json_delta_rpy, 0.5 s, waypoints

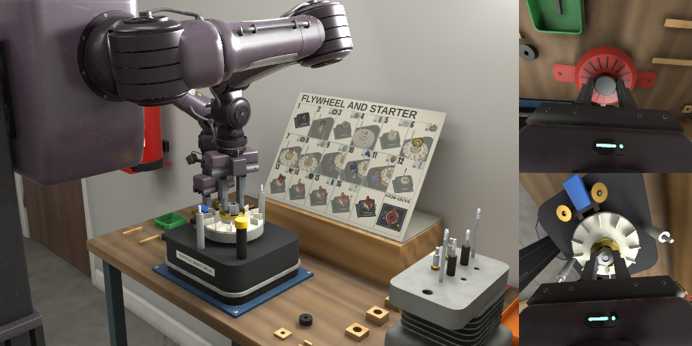R 419 -4 177, 0 0 -100, 94 -34 0, 27. L 559 221 46, 0 0 -100, 100 -2 0, 39. Base. Camera -332 -819 598, 68 66 -30, 70 -72 0

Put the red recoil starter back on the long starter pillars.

{"right": {"position": {"x": -0.2, "y": -0.4, "z": 0.4}, "rotation": {"roll": 0.0, "pitch": 0.1, "yaw": -0.5}, "grip": 0.40}, "left": {"position": {"x": 0.0, "y": -0.1, "z": 0.1}, "rotation": {"roll": 0.0, "pitch": -0.1, "yaw": 0.0}, "grip": 0.27}, "base": {"forward": 0.0, "left": -0.1, "turn_left": 0.0}}
